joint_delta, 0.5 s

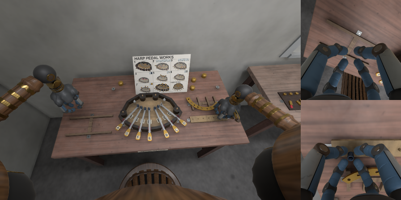R joints 91 60 -112 97 57 -75 -28, 499 -545 33, 0 0 -100, 71 70 0, 28, tips 0 -24 179, 24 0 178, 0 24 179, -24 0 179. L joints 80 65 -100 114 -117 92 18, 552 422 198, 0 0 -100, 96 -29 0, 27, tips 0 23 179, 23 0 179, 0 -23 178, -24 0 179. Torso joints 524. Base. Head -4 58. Camera 104 -6 934, 53 -4 -85, -8 -100 0

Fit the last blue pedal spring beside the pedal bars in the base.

R500500500499498501500487t500508500i501500500m500493500r506500500 L499500500500500500500501t500499500i500500499m500500500r501500500 B500500500
